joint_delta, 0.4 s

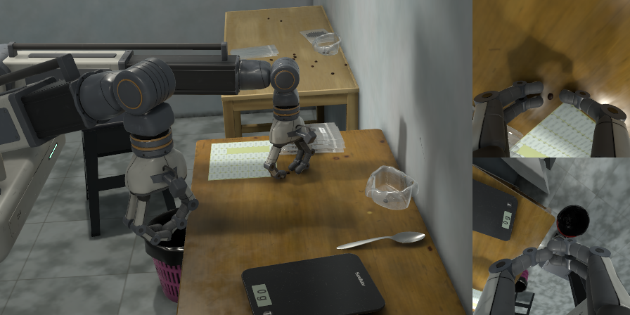R joints 32 109 97 1 -109 114, 468 -427 192, 0 1 -100, -83 -56 -1, 0, tips 0 -6 129, 12 3 130, -12 4 130. L joints -4 87 218 0 -87 43, 687 120 -1, 0 0 -100, -78 -62 0, 21, tips 0 20 129, 12 -18 130, -12 -19 130. Torso joints 463. Camera 615 -1352 766, -3 90 -44, 100 0 -7

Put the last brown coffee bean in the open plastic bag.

Rt500501499i500499499m500500500 L501502500500498499499t500500500i500500500m500500500
